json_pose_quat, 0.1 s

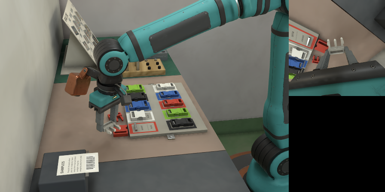R 678 -8 66, 9 -10 -99, 78 63 1, 47. Camera 756 857 614, -20 -86 -47, -97 23 -1
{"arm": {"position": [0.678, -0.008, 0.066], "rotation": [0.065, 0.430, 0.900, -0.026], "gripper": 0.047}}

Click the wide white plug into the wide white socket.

{"arm": {"position": [0.638, -0.025, 0.066], "rotation": [0.054, 0.611, 0.789, -0.042], "gripper": 0.031}}
